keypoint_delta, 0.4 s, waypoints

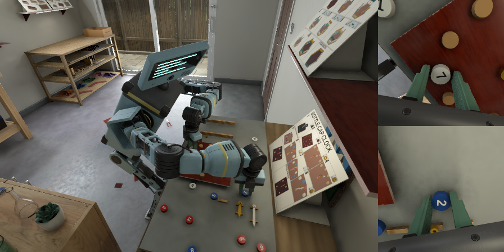R 222 722 515, -1 100 -1, 99 1 -15, 29. L 0 702 776, -1 100 1, 50 1 -87, 37. Base. Camera 1606, -1 59 81, 100 3 0

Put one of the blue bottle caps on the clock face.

R463450525506500499496500504 L532454542 B500500500
